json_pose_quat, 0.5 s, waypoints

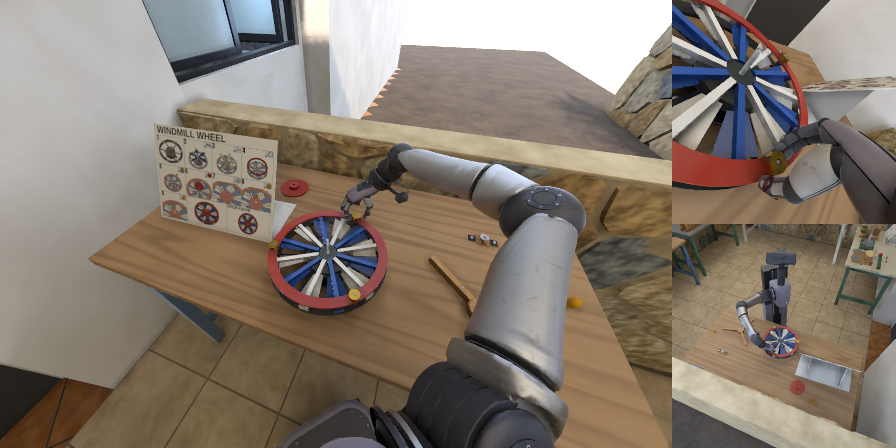R 523 -298 89, -2 -1 -100, 46 89 -2, 30, tips 13 18 104, 20 61 105, 5 61 105, -8 34 55. Base. Head -26 46. Camera 123 -38 541, 63 -30 -72, -43 -90 0
{"arm": {"position": [0.523, -0.298, 0.089], "rotation": [0.008, -0.237, -0.971, 0.008], "gripper": 0.030, "thumb": [0.013, 0.018, 0.104], "index": [0.020, 0.061, 0.105], "middle": [0.005, 0.061, 0.105], "ring": [-0.008, 0.034, 0.055]}, "base": [0.000, 0.000, 0.000], "head": [-0.448, 0.798]}

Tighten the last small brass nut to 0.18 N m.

{"arm": {"position": [0.524, -0.296, 0.089], "rotation": [0.001, 0.291, -0.957, 0.002], "gripper": 0.031, "thumb": [0.013, 0.017, 0.104], "index": [0.020, 0.060, 0.105]}, "base": [0.000, 0.000, 0.001], "head": [-0.447, 0.798]}
